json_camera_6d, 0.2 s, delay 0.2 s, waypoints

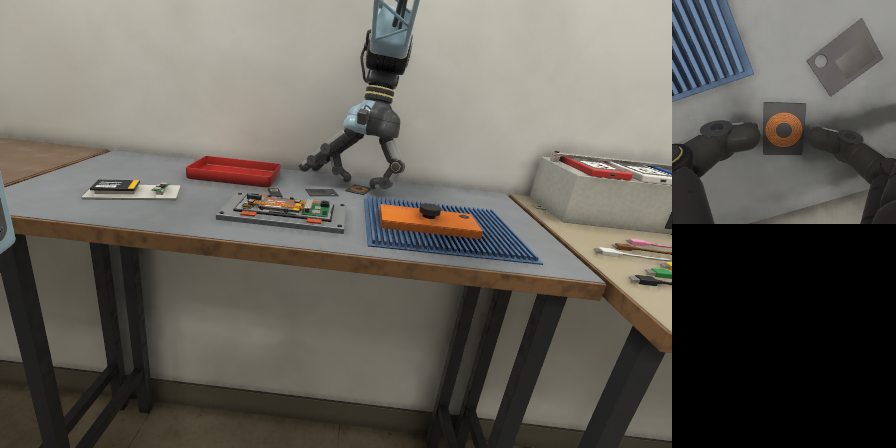R 52 -88 873, -20 95 23, -91 -27 32, 43, tips 0 -34 158, 30 124 158, 0 32 160, -30 124 157. Camera 254, 10 -92 -37
{"arm": {"position": [0.052, -0.088, 0.873], "rotation": [-0.363, 0.142, -0.921, -0.909, -0.269, 0.317], "gripper": 0.043, "thumb": [0.000, -0.034, 0.158], "index": [0.030, 0.124, 0.158], "middle": [0.000, 0.032, 0.160], "ring": [-0.030, 0.124, 0.157]}}

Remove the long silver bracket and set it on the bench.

{"arm": {"position": [0.042, -0.109, 0.839], "rotation": [-0.363, 0.142, -0.921, -0.909, -0.269, 0.317], "gripper": 0.016, "thumb": [0.000, -0.020, 0.158], "index": [0.030, 0.125, 0.157], "middle": [0.000, 0.017, 0.160], "ring": [-0.030, 0.124, 0.158]}}
